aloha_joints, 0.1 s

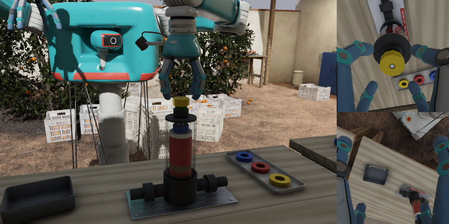R joints 100 49 -60 111 114 -102 -2, 351 -115 427, -1 0 -100, 0 100 0, 126, tips 0 -73 123, 72 0 123, 0 72 123, -72 0 123. L joints 73 55 -57 77 -94 97 -95, 547 314 273, 0 -1 -100, -65 -76 1, 68, tips 0 40 123, 42 0 123, 0 -42 123, -42 0 123. Torso joints 491. Base. Camera 1150 318 386, -97 -5 -26, -5 100 0
[1.278, 0.957, -1.000, 1.343, -1.641, 1.700, -1.653, 0.54, 0.000, 0.040, 0.123, 0.042, 0.000, 0.123, 0.000, -0.042, 0.123, -0.042, 0.000, 0.123, 1.747, 0.854, -1.039, 1.941, 1.987, -1.776, -0.032, 1.00, 0.000, -0.073, 0.123, 0.072, 0.000, 0.123, 0.000, 0.072, 0.123, -0.072, 0.000, 0.123, 0.491, 0.000, 0.000, 0.000]

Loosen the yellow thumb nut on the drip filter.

[1.255, 0.956, -1.010, 1.346, -1.650, 1.668, -1.823, 0.38, 0.000, 0.029, 0.123, 0.030, 0.000, 0.123, 0.000, -0.030, 0.123, -0.030, 0.000, 0.123, 1.747, 0.855, -1.039, 1.941, 1.987, -1.776, -0.032, 1.00, 0.000, -0.073, 0.123, 0.072, 0.000, 0.123, 0.000, 0.072, 0.123, -0.072, 0.000, 0.123, 0.491, 0.000, 0.000, 0.000]
